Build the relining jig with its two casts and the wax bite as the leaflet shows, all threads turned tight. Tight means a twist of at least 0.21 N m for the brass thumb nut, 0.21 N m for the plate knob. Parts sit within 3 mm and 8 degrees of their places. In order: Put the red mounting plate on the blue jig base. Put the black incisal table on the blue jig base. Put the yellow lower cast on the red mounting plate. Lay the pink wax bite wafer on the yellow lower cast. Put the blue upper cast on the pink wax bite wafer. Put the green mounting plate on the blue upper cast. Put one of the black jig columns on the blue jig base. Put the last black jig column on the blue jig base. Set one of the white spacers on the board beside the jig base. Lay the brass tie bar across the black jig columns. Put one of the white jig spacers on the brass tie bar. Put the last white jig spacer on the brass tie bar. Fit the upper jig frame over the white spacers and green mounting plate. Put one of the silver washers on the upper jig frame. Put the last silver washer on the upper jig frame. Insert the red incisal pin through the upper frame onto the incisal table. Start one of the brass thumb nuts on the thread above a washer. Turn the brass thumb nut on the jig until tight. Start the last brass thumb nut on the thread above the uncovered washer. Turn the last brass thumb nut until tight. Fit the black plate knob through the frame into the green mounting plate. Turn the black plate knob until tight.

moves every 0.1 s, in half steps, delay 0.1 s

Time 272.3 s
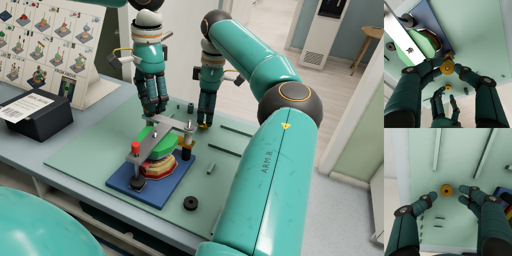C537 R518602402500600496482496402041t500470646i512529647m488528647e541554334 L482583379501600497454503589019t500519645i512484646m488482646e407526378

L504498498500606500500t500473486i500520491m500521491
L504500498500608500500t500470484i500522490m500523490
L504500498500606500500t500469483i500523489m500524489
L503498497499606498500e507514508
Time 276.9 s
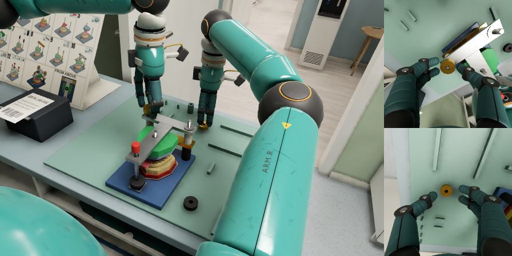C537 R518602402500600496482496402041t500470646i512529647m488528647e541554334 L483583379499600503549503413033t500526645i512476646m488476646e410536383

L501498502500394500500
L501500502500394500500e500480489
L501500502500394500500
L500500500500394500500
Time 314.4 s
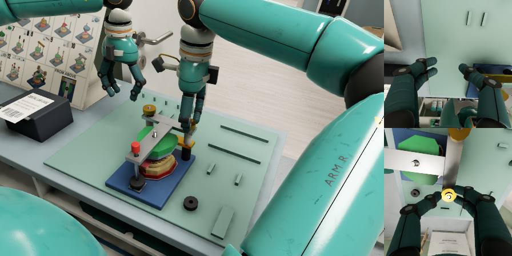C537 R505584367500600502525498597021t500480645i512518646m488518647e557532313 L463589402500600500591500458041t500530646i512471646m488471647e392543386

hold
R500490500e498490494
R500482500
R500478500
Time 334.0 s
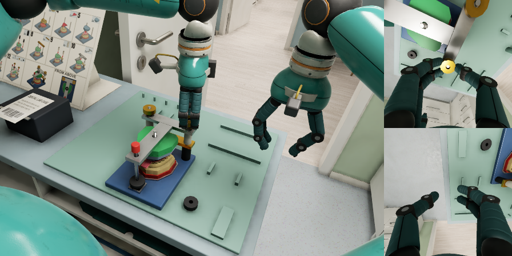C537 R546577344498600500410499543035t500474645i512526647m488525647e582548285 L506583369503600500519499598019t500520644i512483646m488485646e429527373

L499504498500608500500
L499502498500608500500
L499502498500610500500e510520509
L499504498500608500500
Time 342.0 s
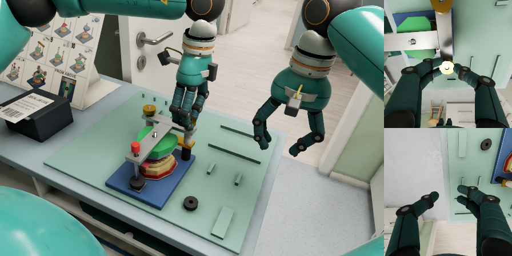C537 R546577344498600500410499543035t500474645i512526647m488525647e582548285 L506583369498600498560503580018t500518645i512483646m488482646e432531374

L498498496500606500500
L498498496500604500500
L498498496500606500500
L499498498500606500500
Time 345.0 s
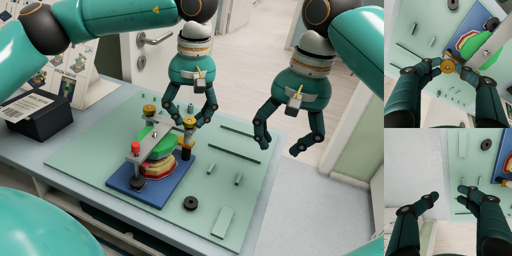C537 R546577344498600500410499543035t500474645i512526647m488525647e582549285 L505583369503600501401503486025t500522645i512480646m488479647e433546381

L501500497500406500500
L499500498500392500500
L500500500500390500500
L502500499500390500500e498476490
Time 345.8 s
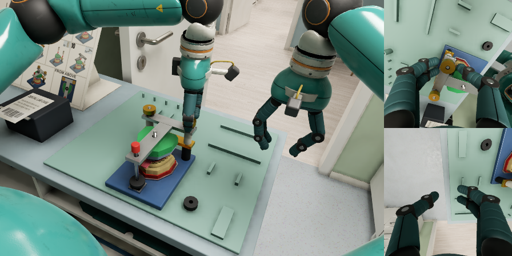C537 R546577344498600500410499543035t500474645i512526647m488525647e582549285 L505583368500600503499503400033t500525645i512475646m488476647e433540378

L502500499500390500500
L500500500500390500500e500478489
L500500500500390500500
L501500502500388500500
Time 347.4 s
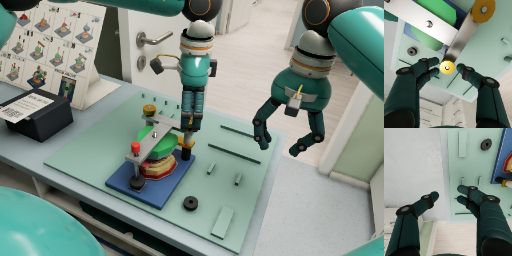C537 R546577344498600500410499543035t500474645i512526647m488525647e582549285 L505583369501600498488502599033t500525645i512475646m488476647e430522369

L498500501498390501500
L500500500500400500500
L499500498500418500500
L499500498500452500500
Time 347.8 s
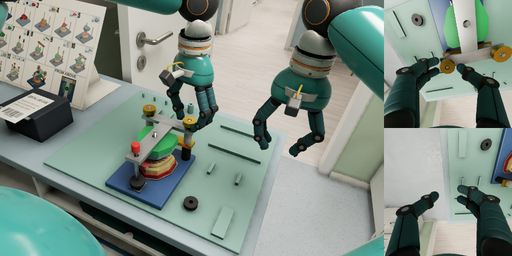C537 R546577344498600500410499543035t500474645i512526647m488525647e582548285 L505583369502600498421503561033t500525645i512475646m488476647e430518365

L500500500500482500500
hold
hold
Lt500496500i500504500m500504500
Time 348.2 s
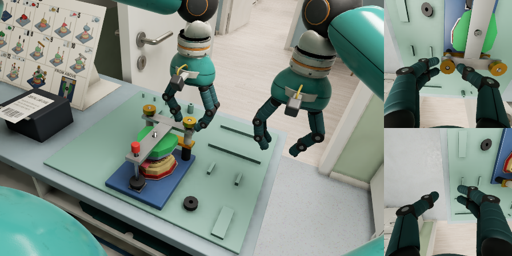C537 R546577344498600500410499543035t500474645i512526647m488525647e582548285 L505583369503600499409503542033t500525645i512475646m488476647e430517364

Lt500495500i500510500m500505500
Lt500495500i500504500m500505500
Lt500495500i500505500m500505500
Lt500501500i500499500m500505500
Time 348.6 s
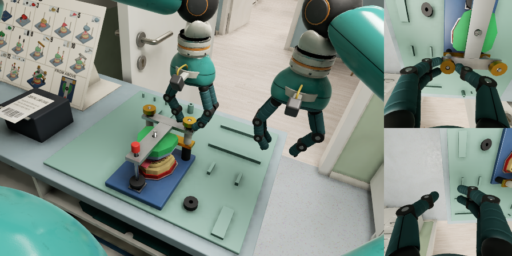C537 R546577344498600500410499543035t500474645i512526647m488525647e582548285 L505583369503600499410503543024t500521646i512481647m488480647e430517364

Lt500488496i500510497m500509497
Lt500475488i500520492m500517492
Lt500473487i500521491m500518492
Lt500477489i500518493m500515493
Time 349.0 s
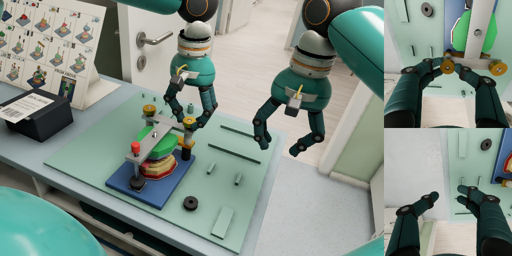C537 R546577344498600500410499543035t500474645i512526647m488525647e582548285 L505583369503600499410503543019t500519645i512483646m488484646e430517364

Lt500477490i500519493m500516494
L500498500500504500500
L500498500500512500500
L500498500500524500500
L502498499500558500500
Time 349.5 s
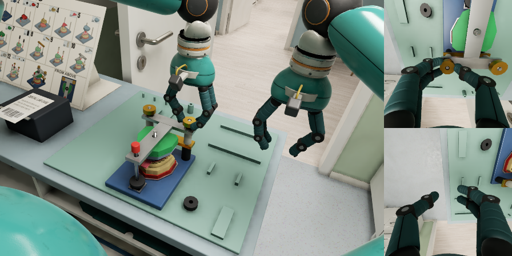C537 R546577344498600500410499543035t500474645i512526647m488525647e582548285 L505583369503600499411503546019t500519645i512483646m488484646e429517364

L502500499500592500500
L502500499500608500500t500475488i500519492m500518493
L502498499500612500500t500472486i500522490m500520491
L502498499500612500500t500476488i500519492m500517493
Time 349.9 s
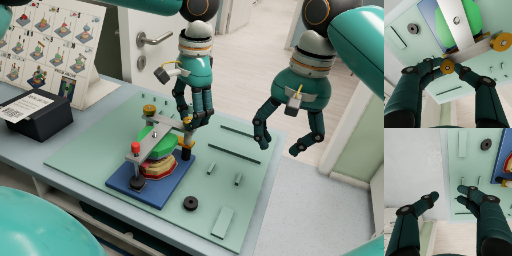C537 R546577344499600500410499543035t500474645i512526647m488525647e582548285 L505583369501600498452503587018t500519645i512483646m488484646e430522369

L502500499500610500500t500473487i500521491m500519492
L502498499500610500500t500476489i500519492m500517493
L502498499500612500500t500475488i500520492m500518493
L501500497500612500500m500517493
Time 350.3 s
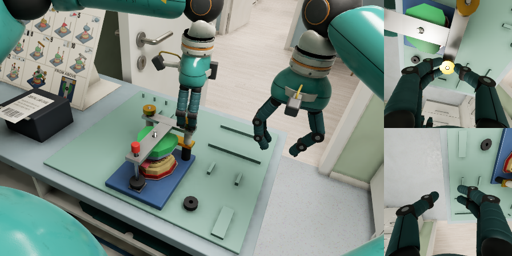C537 R546577344499600500410499543035t500474645i512526647m488525647e582548285 L505583369499600497531503595018t500519645i512483646m488484646e432528372

L501500497500612500500t500478490i500518493m500516494e505516507
L501498497500612500500
L499498498500610500500t500475488i500520491m500518492
L499498498499610498500
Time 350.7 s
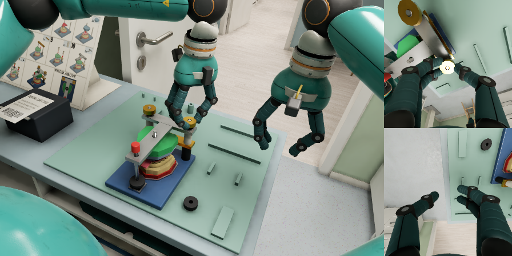C537 R546577344498600500410499543035t500474645i512526647m488525647e582548285 L506583369497600499591503542018t500519645i512483646m488484646e434532374

L499498498499612498500t500474487i500521491m500519492
L499498498500612500500e500512506
L499498498500610500500
L499498498500612500500
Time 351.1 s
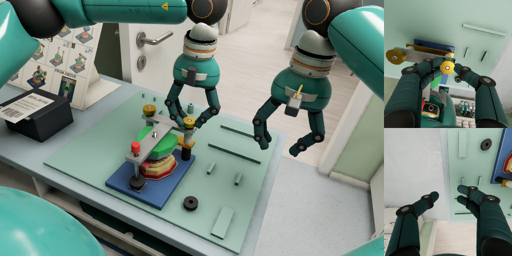C537 R546577344498600500410499543035t500474645i512526647m488525647e582548285 L506583369497600501592503462018t500519645i512483646m488484646e434536376

L497498499500612500500
L498498501500612500500
L498498501500612500500
L498498501500612500500e496510506
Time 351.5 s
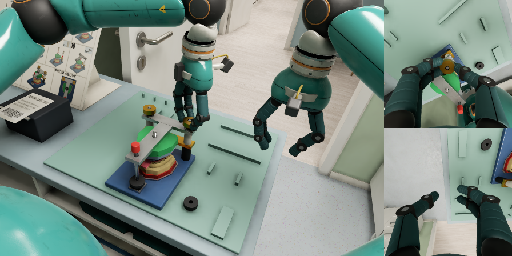C537 R546577344498600500410499543035t500474645i512526647m488525647e582548285 L505583368499600503535503406018t500519645i512483646m488484646e434540378

L498498501500612500500
L498498501500612500500t500476489i500519492m500517493
L498498501500610500500t500475488i500520491m500518492e493498503
L499498503500610500500t500478490i500518493m500515494
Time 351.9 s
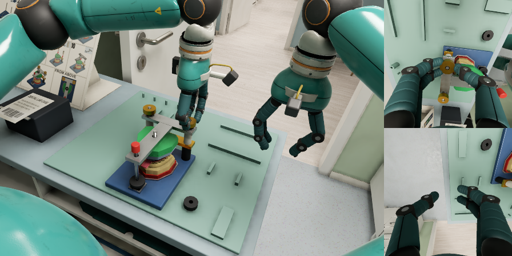C537 R546577344498600500410499543035t500474645i512526647m488525647e582549285 L505583368501600503455503411018t500519645i512483646m488484646e434544380

L501498502500610500500
L501498502500600500500t500475488i500520492m500518493e500512504
L501498502500584500500
L501498502500550500500t500472486i500523490m500520491
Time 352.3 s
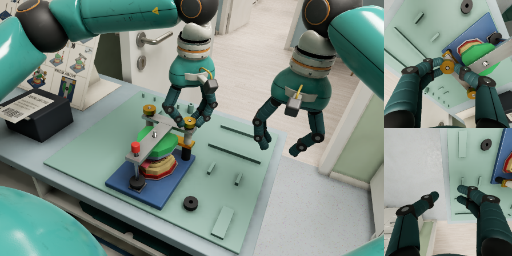C537 R546577344499600500410499543035t500474645i512526647m488525647e582548285 L505584369503600501405503468018t500519645i512483646m488484646e433545381

L500498500500518500500t500469483i500525488m500522489
Lt500470484m500522490
hold
Lt500478490i500517493m500515494
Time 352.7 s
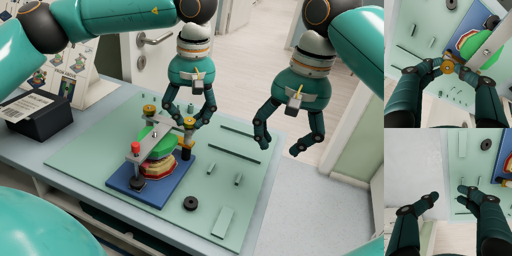C537 R546577344498600500410499543035t500474645i512526647m488525647e582548285 L505584369503600501400503491018t500519645i512483646m488484646e433546381

Lt500492497i500506498m500505498
L500498500500498500500t500501500i500499500m500499500
Lt500502500i500498500m500498500
L500500500500496500500t500503500i500497500m500497500
L500500500500486500500t500503500i500497500m500496500
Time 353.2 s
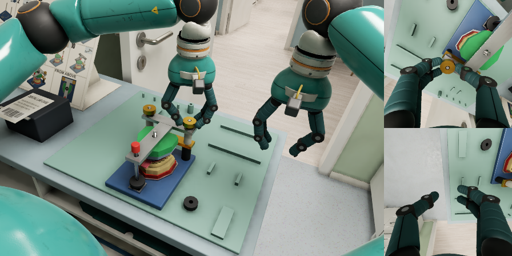C537 R546577344498600500410499543035t500474645i512526647m488525647e582548285 L505583369503600501401503490023t500522645i512481647m488482646e433546381

L500500500500470500500t500504500i500495500m500494500
L500500500498438501500t500502500m500496500
L500500500498408501500t500501500
L502500499500392500500m500499500
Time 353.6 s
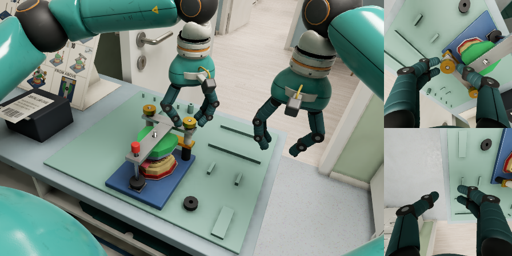C537 R546577344498600500410499543035t500474645i512526647m488525647e582548285 L505583369503600501410503457032t500525645i512476647m488476646e433545381

L501500497500390500500e500474489
L501500497500388500500
L500500500500388500500
L502500499500388500500t500501500
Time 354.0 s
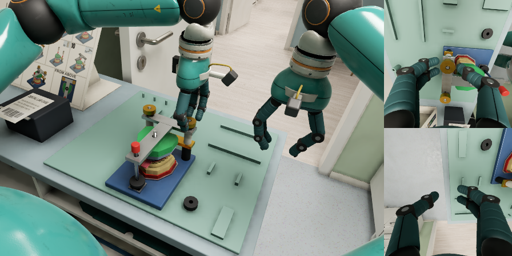C537 R546577344498600500410499543035t500474645i512526647m488525647e582549285 L505583368501600503470503405032t500525645i512475647m488476646e433540379

L502500499500388500500
L502500499500388500500
L501500502500388500500e501476487
L501500502500388500500
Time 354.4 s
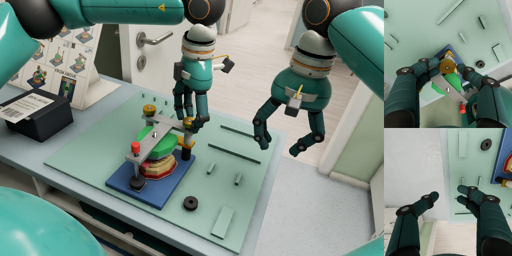C537 R546577344498600500410499543035t500474645i512526647m488525647e582548285 L506583368499600503550503413033t500526645i512475647m488476646e433537377

L500500500500388500500
L500500500500390500500
L501500502500388500500
L501500502500388500500e497478488
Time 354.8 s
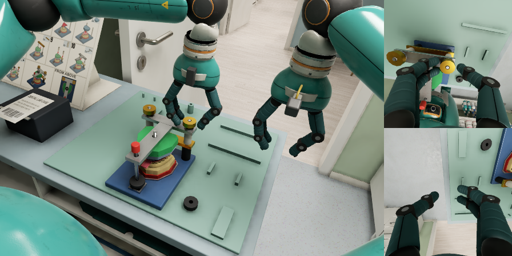C537 R546577344498600500410499543035t500474645i512526647m488525647e582549285 L506583369497600501598503478033t500526645i512475647m488476646e433533375

L500500500500390500500
L498498501500390500500
L498500501500388500500
L501500502500388500500e494476485
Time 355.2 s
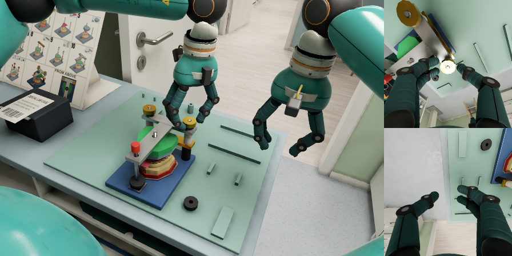C537 R546577344498600500410499543035t500474645i512526647m488525647e582548285 L505583369498600499582503557033t500526645i512475647m488476646e433528372

L500500500500388500500
L498500501500390500500
L498500501500388500500
L498500501500388500500
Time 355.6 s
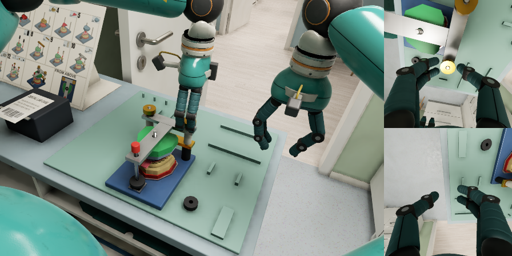C537 R546577344498600500410499543035t500474645i512526647m488525647e582548285 L505583369500600497514503599033t500526645i512475647m488476646e431524369

L499500498500388500500e493490494
L499500498500390500500e493500503
L498500501500392500500
L498500501500400500500
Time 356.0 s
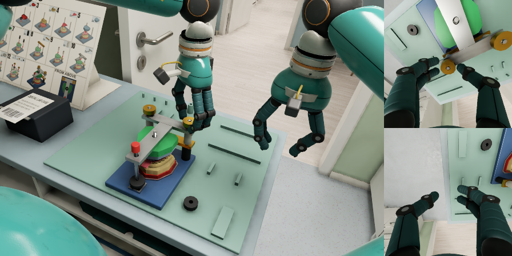C537 R546577344498600500410499543035t500474645i512526647m488525647e582548285 L505584369502600498437503578033t500526645i512475647m488476646e430521368

L499500498500414500500
L502500499500450500500
L500500500500482500500
hold
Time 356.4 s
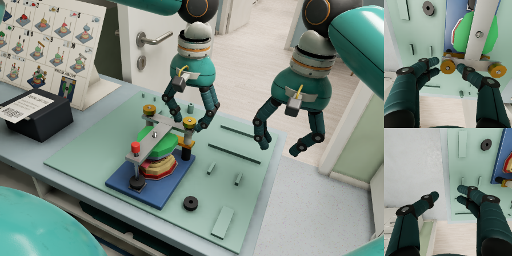C537 R546577344498600500410499543035t500474645i512526647m488525647e582548285 L505583369503600499407503538033t500526645i512475647m488476646e430517365

hold
Lt500496500i500504500m500504500
Lt500490500i500505500
L500500500500502500500t500496500i500505500m500504500
L500500500500504500500t500501500i500505500m500504500
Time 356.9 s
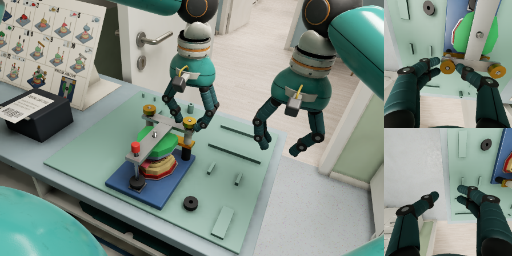C537 R546577344498600500410499543035t500474645i512526647m488525647e582548285 L505583369503600499407503537027t500522645i512478647m488478646e429517365

L502500499500512500500i500505500m500504500
L503500501500526500500m500505500
L501500502500560500500t500492498i500504499m500504499
L499500503500592500500t500478491i500513494m500512495
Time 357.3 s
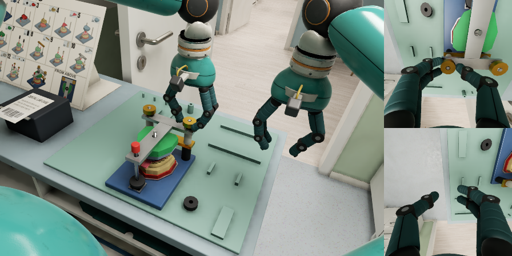C537 R546577344498600500410499543035t500474645i512526647m488525647e582548285 L505583369503600499412503547024t500524646i512482647m488482647e430518366

L499500503500608500500t500468484i500523489m500520490
L500500500500612500500t500468483i500526487m500523489
L502498499500612500500m500524489
L502498499500612500500i500526488
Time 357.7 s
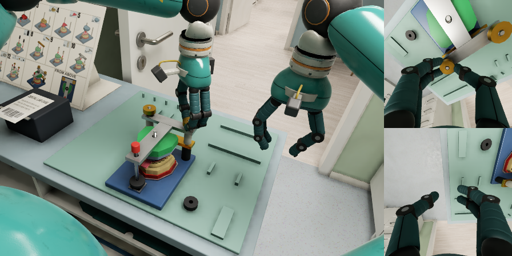C537 R546577344498600500410499543035t500474645i512526647m488525647e582548285 L505584369501600498466503594018t500518644i512483646m488484646e430524370

L501498497500612500500e508520510
L501498497500612500500
L501498497500612500500
L499498498500612500500
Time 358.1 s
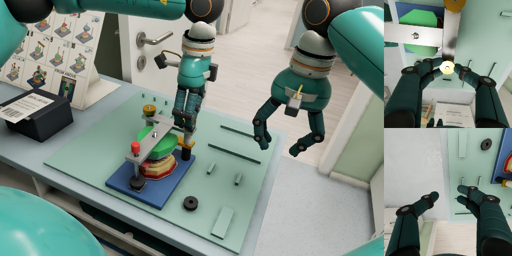C537 R546577344498600500410499543035t500474645i512526647m488525647e582548285 L505584369499600498547503588018t500518644i512483646m488484646e432529373

L499498498500612500500
L499498498500612500500e507514506
L499498498500614500500
L499498498500612500500
